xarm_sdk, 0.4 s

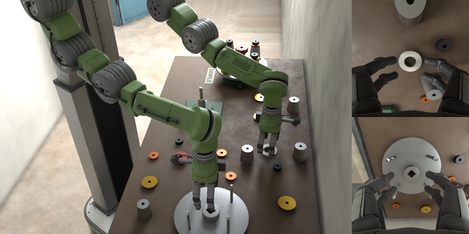R 617 -190 110, 0 0 -100, -50 87 0, 66, tips 18 -41 147, 18 41 147, -18 41 147, -18 -41 147. L 613 156 29, 0 0 -100, 34 -94 0, 52, tips 18 34 133, 18 -34 134, -18 -34 134, -18 34 134. Base. Camera 1071 -732 960, -55 55 -63, 75 65 -8
right.set_servo_cartesian([617.4, -189.7, 110.3, 180.0, 0.1, -150.0])
right.set_gripper_position(444)
right.move_thumb(18.4, -41.3, 146.8)
right.move_index(18.4, 40.6, 146.8)
right.move_middle(-18.4, 40.6, 146.8)
right.move_ring(-18.4, -40.6, 146.8)
left.set_servo_cartesian([612.9, 156.1, 28.7, -179.8, 0.1, 20.0])
left.set_gripper_position(351)
left.move_thumb(18.4, 34.0, 133.4)
left.move_index(18.4, -34.0, 133.5)
left.move_middle(-18.4, -34.0, 133.5)
left.move_ring(-18.4, 34.1, 133.5)
base.move(0.0, 0.0, 0.0)

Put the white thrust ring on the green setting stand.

right.set_servo_cartesian([617.4, -189.7, 110.2, 180.0, 0.1, -150.1])
right.set_gripper_position(446)
right.move_thumb(18.4, -41.6, 146.8)
right.move_index(18.4, 40.9, 146.8)
right.move_middle(-18.4, 40.9, 146.8)
right.move_ring(-18.4, -40.9, 146.8)
left.set_servo_cartesian([612.4, 156.0, 21.2, -179.8, 0.0, 19.8])
left.move_thumb(18.4, 33.6, 133.6)
left.move_index(18.4, -33.8, 133.7)
left.move_middle(-18.4, -33.8, 133.7)
left.move_ring(-18.4, 33.8, 133.7)
base.move(-0.1, -0.1, 0.0)
